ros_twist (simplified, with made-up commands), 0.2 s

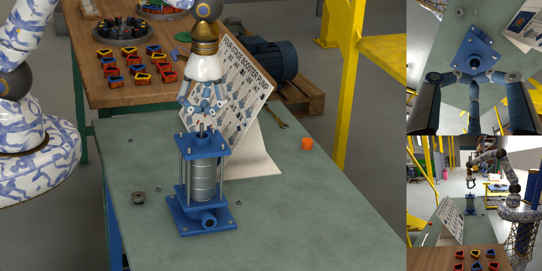R 418 -296 284, 0 1 -100, 98 -21 0, 8, tips 0 -12 132, 11 4 132, -10 6 131. Base. Camera -295 -1477 958, 46 76 -47, 86 -51 2

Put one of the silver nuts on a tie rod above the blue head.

twist: {linear: {x: 0.050, y: -0.085, z: -0.049}, angular: {x: 0.00, y: 0.00, z: 0.39}}
gripper: {position: 0.000}
thumb: {thumb_x: 0.000, thumb_y: 0.000, thumb_z: 0.000}
index: {index_x: -0.004, index_y: 0.006, index_z: 0.000}
middle: {middle_x: 0.000, middle_y: 0.000, middle_z: 0.000}
cmd_vel: {linear: {x: 0.000, y: 0.000}, angular: {z: 0.00}}
